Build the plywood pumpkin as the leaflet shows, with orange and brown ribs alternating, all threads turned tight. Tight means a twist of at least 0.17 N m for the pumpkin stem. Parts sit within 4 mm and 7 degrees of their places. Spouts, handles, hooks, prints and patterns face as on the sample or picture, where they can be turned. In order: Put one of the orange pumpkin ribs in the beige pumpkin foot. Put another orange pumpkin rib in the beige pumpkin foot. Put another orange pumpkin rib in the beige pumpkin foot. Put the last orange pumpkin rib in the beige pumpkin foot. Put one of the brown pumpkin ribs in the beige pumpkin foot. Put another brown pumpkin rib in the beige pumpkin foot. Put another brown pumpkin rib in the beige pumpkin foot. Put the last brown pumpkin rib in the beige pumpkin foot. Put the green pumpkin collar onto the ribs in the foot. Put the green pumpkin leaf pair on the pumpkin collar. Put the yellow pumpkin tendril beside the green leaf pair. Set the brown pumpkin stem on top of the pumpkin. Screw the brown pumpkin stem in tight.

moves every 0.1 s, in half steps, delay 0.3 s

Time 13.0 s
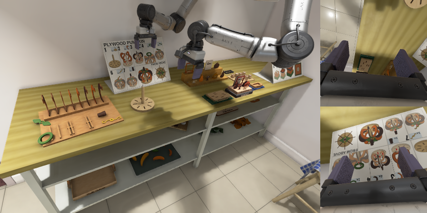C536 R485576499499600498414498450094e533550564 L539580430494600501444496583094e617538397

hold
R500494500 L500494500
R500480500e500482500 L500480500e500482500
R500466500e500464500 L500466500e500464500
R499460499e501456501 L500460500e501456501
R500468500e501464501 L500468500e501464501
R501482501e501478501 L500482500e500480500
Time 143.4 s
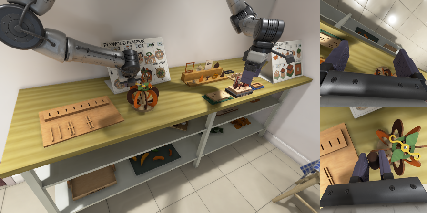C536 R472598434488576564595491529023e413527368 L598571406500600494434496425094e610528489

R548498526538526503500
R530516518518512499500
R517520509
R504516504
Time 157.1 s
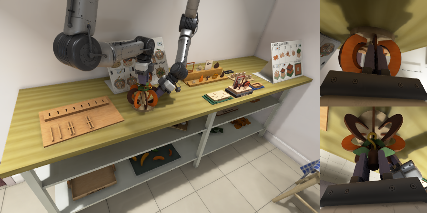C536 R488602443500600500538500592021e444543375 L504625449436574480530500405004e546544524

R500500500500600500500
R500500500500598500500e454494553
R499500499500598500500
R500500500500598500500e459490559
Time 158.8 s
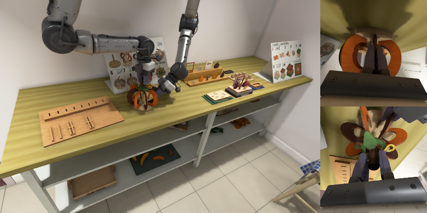C536 R488602443500600500584500445024e417540405 L504625449436574480530500405004e546544524

R500500500500482500500
R503500500500440500500e524508459
R504500499500404500500
R503500497500388500500e548514428
R499500501501386501500
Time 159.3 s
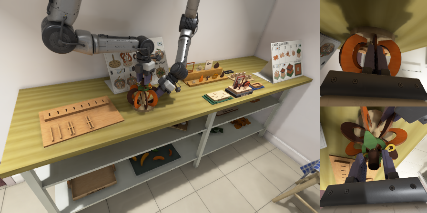C536 R488602443500600500586500449034e418540404 L504625449436574480530500405004e547544524

R499500499500388500500e558508433
R500500500500388500500
R501500499500388500500e566502442
R501500501501388501500
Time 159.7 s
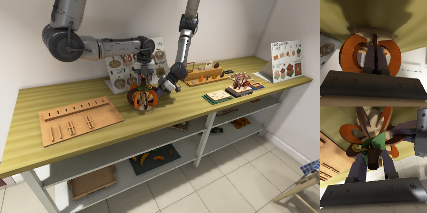C536 R488602443500600500597500523034e427543390 L504625449436574480530500405004e547544524

R500500500500388500500e573498449
R500500500500388500500
R500500500500388500500e582494457
R500500500501388501500
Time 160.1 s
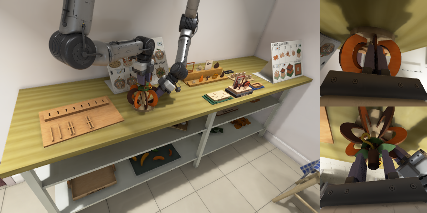C536 R488602443500600500548500588034e441544378 L504625449436574480530500404004e546544524

R500500500499388501500e592486467
R500500500499404501500
R500500500500448500500
hold
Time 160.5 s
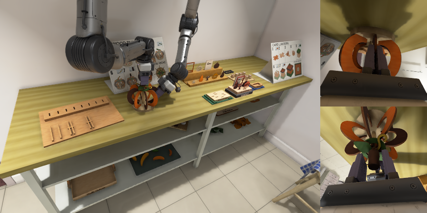C536 R488602443501600500477500597034e458542368 L504625449436574480530500404004e546544524

hold
hold
hold
R500500500500500500492
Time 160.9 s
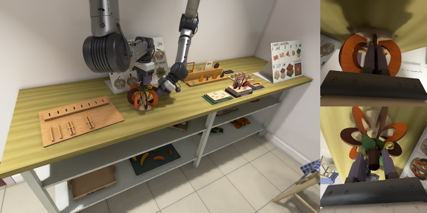C536 R488602443500600500429500571034e468540365 L504625449436574480530500404004e547544524

hold
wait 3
R500500500500500500492
hold
R500500500500500500492
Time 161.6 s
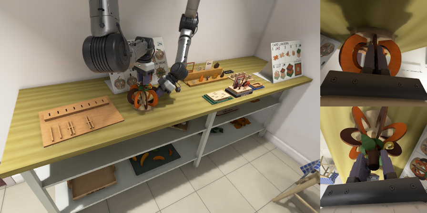C536 R488602443500600500430500571026e468540365 L504625449436574480530500405004e546544524

hold
hold
R500500500501516501500
R501500501501552501500
R501500501500584500500e433512521
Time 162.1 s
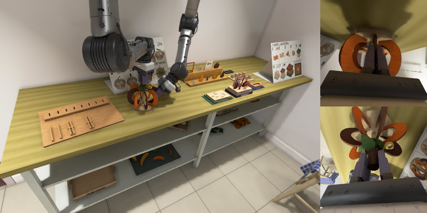C536 R488602443501600500430500571022e468540365 L504625449436574480530500405004e546544524

R500500500500596500500
R501500499500598500500e425508531
R500500500500598500500
R500500500500598500500e433506537
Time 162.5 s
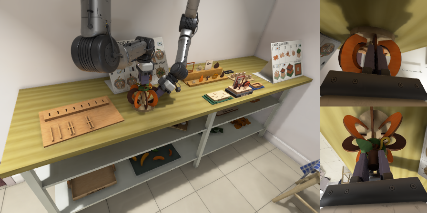C536 R488602443500600500458500591022e460542368 L504625449436574480530500404004e547544524

R500500500500598500500
R501500499500598500500e439500543
R500500500500598500500
R500500500499598499500e446496547
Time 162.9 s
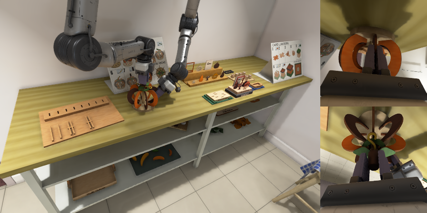C536 R488602443500600500538500592022e444544376 L504625449436574480530500405004e546544524

R500500500499598499500
R501500499500598500500e453494552
R501500499500598500500
R500500500499598499500e458492558
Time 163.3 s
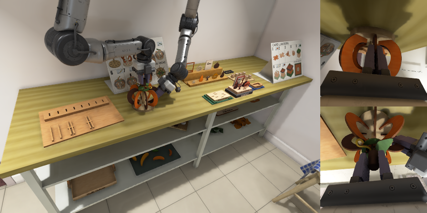C536 R488602443500600500586500551022e432543386 L504625449436574480530500405004e546544524

R500500500499598499500
R501500499500584500500
R500500500500546500500
R500500500
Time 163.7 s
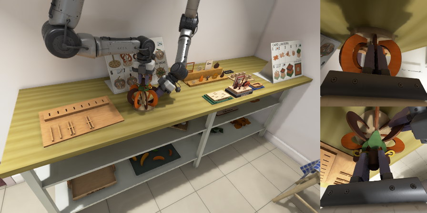C536 R488602443500600500596500472022e422542398 L504625448436574480530500405004e546544524

hold
hold
R500500500500500500513
hold
hold
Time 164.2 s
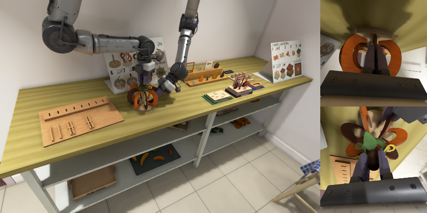C536 R488602443500600500584500445022e417540406 L504625449436574480530500405004e546544524

hold
hold
hold
R500500500500482500500e509504481
R501500501500440500500
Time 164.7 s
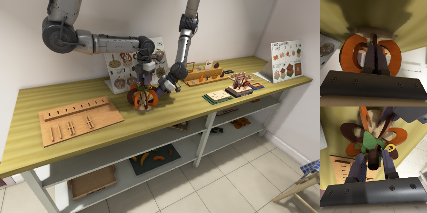C536 R488602443499600500584500445035e417540406 L504625449436574480530500405004e546544524

R501500499500404497500e539512434
R500500500501390499500
R500500500500388500500e552510430
R500500500500388500500
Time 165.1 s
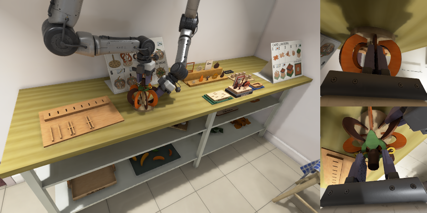C536 R488602443500600500596500471035e420541402 L504625449436574480530500405004e546544524

R501500499500386500500e561504439
R500500500500386500500
R500500500500388500500e570502446
R499500501501388501500
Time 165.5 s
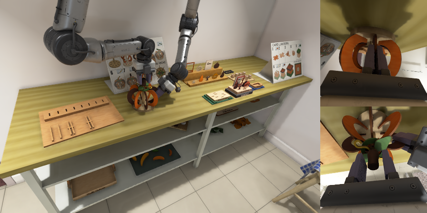C536 R488602443501600500585500552035e430543387 L504625449436574480530500404004e546544524

R501500499500388500500e578496452
R501500501500388500500
R500500500499388501500e588490462
R500500500499388501500
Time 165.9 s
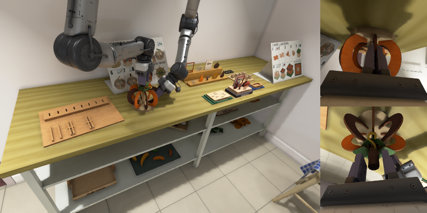C536 R488602443500600500518500598035e444544375 L504625449436574480530500404004e546544524

R501500499500406500500
R500500500501448501500
hold
hold
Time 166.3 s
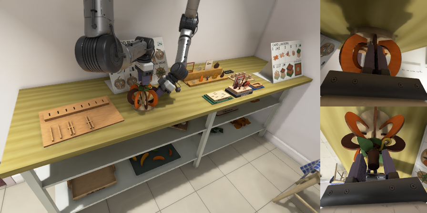C536 R488602443501600500448501585035e463542367 L504625449436574480530500404004e546544524

hold
R500500500500500500492
hold
hold
hold
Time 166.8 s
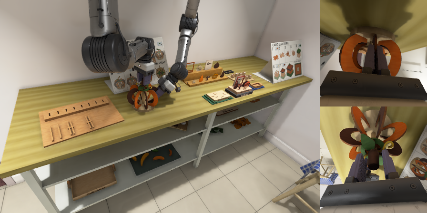C536 R488602443500600500429500571035e468541366 L504625449436574480530500405004e546544524

hold
R500500500500502500492
hold
R500500500500500500492
hold
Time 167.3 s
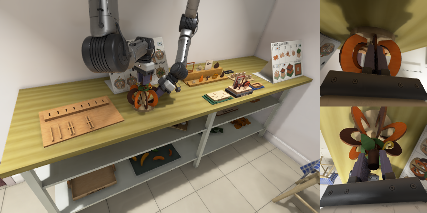C536 R488602443500600500429500571027e468541366 L504625449436574480530500405004e546544524

R500500500500500500492
R500500500500514500500e494502503
R500500500500552500500
R500500500500584500500e433512521
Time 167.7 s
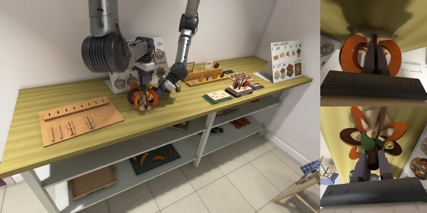C536 R488602443500600500430500571022e468541366 L504625449436574480530500405004e546544524

R499500501500598500500
R500500500500600500500e425510534
R500500500500598500500
R500500500500598500500
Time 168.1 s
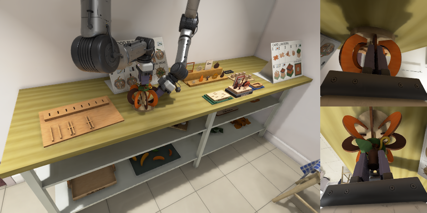C536 R488602443500600500458500591022e460542368 L504625449436574480530500405004e547544524

R500500500500598500500e437502541
R500500500500598500500
R501500499500598500500e446498547
R500500500500598500500
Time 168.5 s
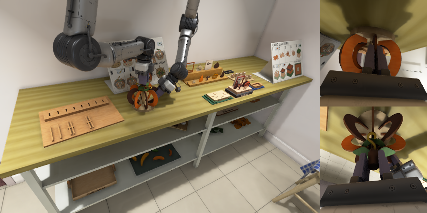C536 R488602443500600500539500592022e444544376 L504625449436574480530500405004e546544524

R500500500500598500500e450496552
R500500500500596500500
R501500501500596500500e458494555
R501500501500598500500
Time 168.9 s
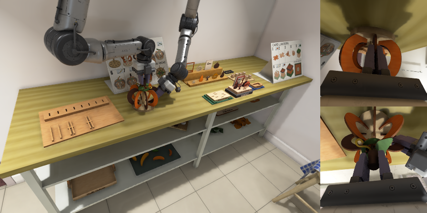C536 R488602443500600500591500542022e431543386 L504625449436574480530500405004e546544524

R501500501500598500500e462490562
R500500500500584500500
R500500500500546500500
hold
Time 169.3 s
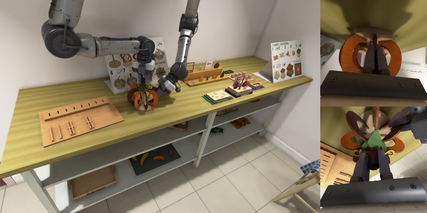C536 R488602443500600500596500472022e422542398 L504625449436574480530500405004e546544524

hold
R500500500500500500513
hold
hold
hold
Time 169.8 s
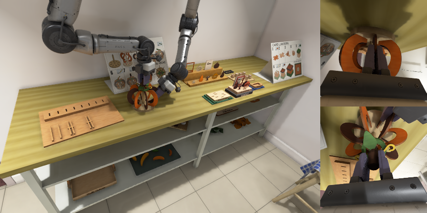C536 R488602443500600500584500445022e417540405 L504625449436574480530500405004e546544524

R500500500500496500500
R500500500500462500500e517506471
R500500500500418500500
R501500499500394500500e545512428
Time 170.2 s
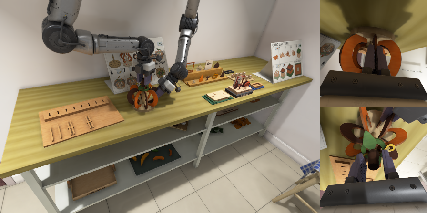C536 R488602443500600500583500445035e417540405 L504625449436574480530500405004e546544524

R500500500500388500500
R500500497500388500500e555510433
R500500500501388501500
R500500500500388500500e562504440
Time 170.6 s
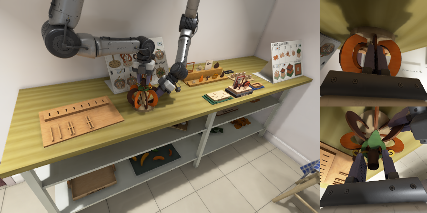C536 R488602443500600500600500492035e423542396 L504625449436574480530500404004e546544524

R500500500500388500500
R501500499500386500500e571500448
R500500500501388501500
R500500500500388500500e581494455
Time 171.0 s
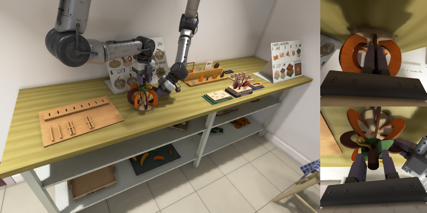C536 R488602443501600500573500568035e435544382 L504625449436574480530500404004e546544524

R500500500500388500500
R503500500500388500500e591490465
R500500500499392501500
R500500500499426501500
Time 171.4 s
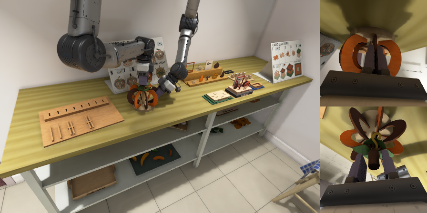C536 R488602443500600500498500600035e451543372 L504625449436574480530500404004e546544524

R499500501501468501500
R499500501
hold
hold
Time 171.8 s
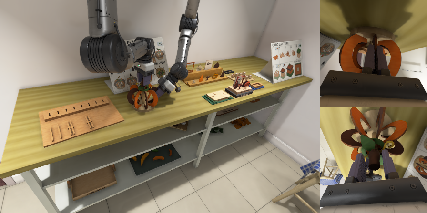C536 R488602443501600499434501575035e467541366 L504625449436574480530500404004e546544524

hold
R500500500500502500492
hold
R500500500500500500500
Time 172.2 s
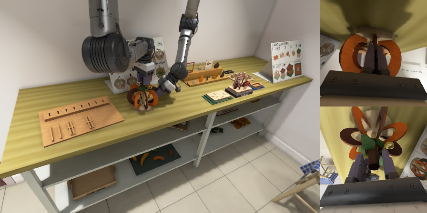C536 R488602443500600500429500571035e468541365 L504625449436574480530500405004e546544524

hold
hold
R500500500500500500492
hold
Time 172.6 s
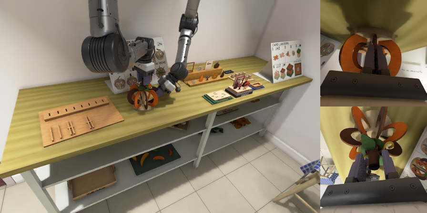C536 R488602443500600500430500571035e468541365 L504625449436574480530500405004e546544524

R500500500500500500492
hold
R500500500500500500492
R500500500500516500500
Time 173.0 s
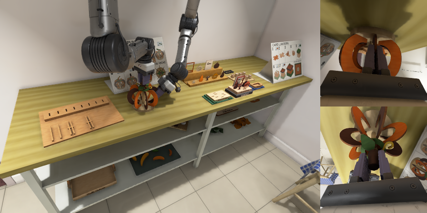C536 R488602443500600500430500571022e468541365 L504625449436574480530500405004e546544524

R500500500500552500500e461506511
R500500500500584500500
R500500500500596500500
R500500500500598500500e427510532
R500500500500598500500
